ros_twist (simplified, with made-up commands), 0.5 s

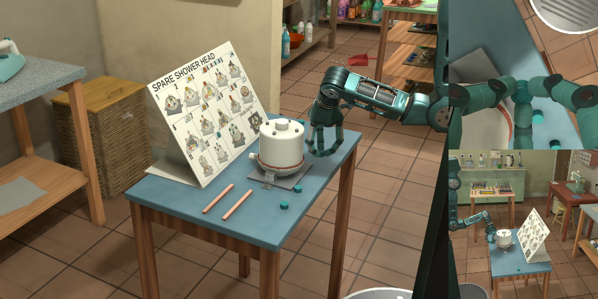R 266 -175 86, 1 -1 -100, 13 99 -1, 15, tips 0 -16 152, 12 7 152, -16 9 152. Base. Camera 725 985 766, -13 -87 -48, -99 17 -2

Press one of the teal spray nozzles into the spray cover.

twist: {linear: {x: 0.096, y: -0.013, z: 0.174}, angular: {x: 0.00, y: 0.01, z: 0.24}}
gripper: {position: 0.014}
thumb: {thumb_x: 0.000, thumb_y: 0.014, thumb_z: -0.011}
index: {index_x: -0.014, index_y: -0.006, index_z: -0.014}
middle: {middle_x: 0.013, middle_y: -0.006, middle_z: -0.013}
cmd_vel: {linear: {x: 0.000, y: 0.000}, angular: {z: 0.000}}
